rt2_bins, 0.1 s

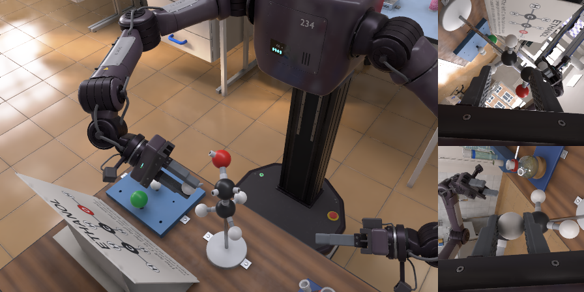R 583 36 1019, -21 87 -44, 32 -37 -87, 29. L 476 307 951, 41 -87 -28, 58 1 81, 47. Base. Camera 911 407 1653, -52 -45 -72, -63 77 -3

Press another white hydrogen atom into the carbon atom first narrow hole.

0 128 130 129 130 133 129 254 128 128 128 128 128 128 145 128 128 128
